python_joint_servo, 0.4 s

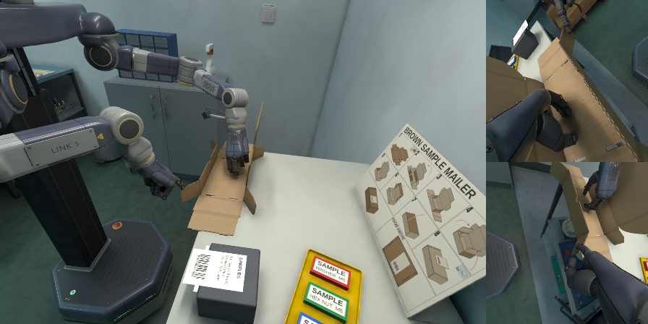R joints 62 82 -96 117 76 -73 18, 365 -194 859, -29 -23 -93, 73 57 -37, 0, tips 31 83 87, 27 143 97, 5 40 64, -10 38 59, -21 38 54. L joints 21 77 -89 62 92 -64 -54, 571 54 821, 15 24 -96, -2 97 24, 34, tips 15 -21 125, 23 -68 123, 6 -73 125, -10 -40 66, -22 -39 60. Torso joints 518. Base. Camera 625 -649 1319, -3 83 -56, 99 8 6
right.servo_j([1.084, 1.436, -1.683, 2.045, 1.321, -1.281, 0.321])
right.gripper.move(0.000)
right.move_thumb(0.031, 0.083, 0.087)
right.move_index(0.027, 0.143, 0.097)
right.move_middle(0.005, 0.040, 0.064)
right.move_ring(-0.010, 0.038, 0.059)
right.move_little(-0.021, 0.038, 0.054)
left.servo_j([0.358, 1.348, -1.560, 1.088, 1.602, -1.110, -0.945])
left.gripper.move(0.034)
left.move_thumb(0.015, -0.021, 0.125)
left.move_index(0.023, -0.068, 0.123)
left.move_middle(0.006, -0.073, 0.125)
left.move_ring(-0.010, -0.040, 0.066)
left.move_little(-0.022, -0.039, 0.060)
torso.move(0.518)
base.move(0.000, 0.000, 0.000)

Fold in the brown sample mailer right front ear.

right.servo_j([0.959, 1.472, -1.638, 1.761, 1.462, -1.294, 0.004])
right.move_thumb(0.032, 0.083, 0.088)
right.move_index(0.027, 0.144, 0.097)
left.servo_j([0.342, 1.326, -1.590, 1.062, 1.577, -1.096, -0.948])
left.gripper.move(0.053)
left.move_thumb(0.015, -0.021, 0.124)
left.move_index(0.027, -0.103, 0.123)
left.move_middle(0.007, -0.075, 0.127)
left.move_little(-0.021, -0.039, 0.060)
torso.move(0.516)
